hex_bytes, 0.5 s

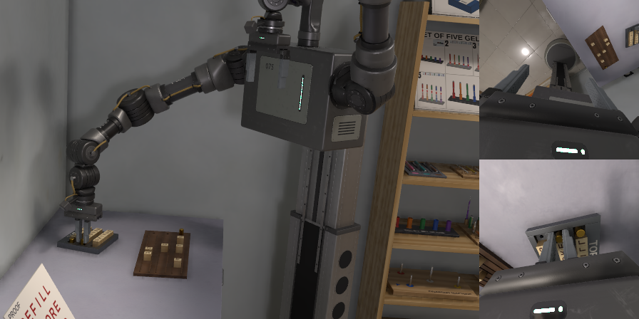R -442 773 1896, 0 100 0, -97 0 24, 14. L 82 184 1609, 0 100 0, -63 0 77, 110. Camera 1562, 2 24 97, 100 -8 0

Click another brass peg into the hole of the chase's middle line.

8027FE85B800800800FEF8007FF800800800800000
